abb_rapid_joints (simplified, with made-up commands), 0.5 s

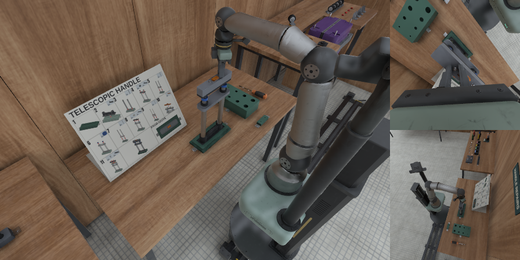R joints 14 3 10 90 -1 87 126, 460 -32 1066, 0 0 -100, -77 64 0, 16. Torso joints 344. Base. Camera -45 653 1633, 46 -49 -74, -72 -69 0
MoveAbsJ [13.6,3.5,9.8,89.7,-0.6,87.1,125.7], v10, fine, tool0;
g_MoveTo 15.7;
Set_torso [343.8];
Set_base [0.0,0.0,0.0];

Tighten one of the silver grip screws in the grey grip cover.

MoveAbsJ [14.4,3.5,10.8,88.3,-0.8,88.4,83.4], v20, fine, tool0;
